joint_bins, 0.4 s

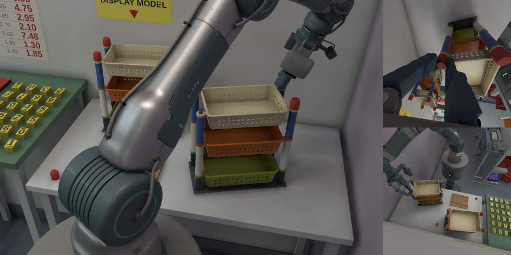R joints 17 43 71 20 73 -119, 664 -107 293, -1 34 -94, -100 -8 -2, 23. Torso joints 253. Base. Camera -328 -318 849, 73 35 -59, 45 -89 1

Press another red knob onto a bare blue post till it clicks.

128 125 130 128 129 128 105 128 128 128 128
